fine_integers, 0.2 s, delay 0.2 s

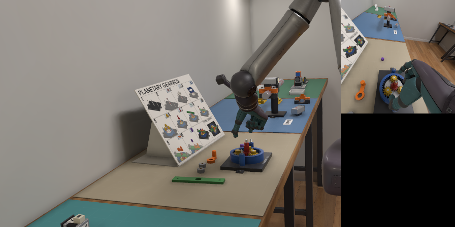R 462 -139 109, 39 -11 -91, -24 -97 1, 44, tips 16 8 119, 15 90 125, 6 43 74, -10 40 66, -21 39 59. Camera -91 1127 467, 54 -82 -20, -84 -53 -8
46243,-13903,10937,29919,-3640,6365,4353,1552,808,11918,1529,9008,12521,623,4313,7421,-973,4045,6601,-2109,3943,5932

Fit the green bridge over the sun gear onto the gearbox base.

48173,-5687,10566,31108,-455,3726,2940,1566,1545,10783,1561,7966,11401,640,4347,7352,-975,4044,6613,-2082,3947,5938
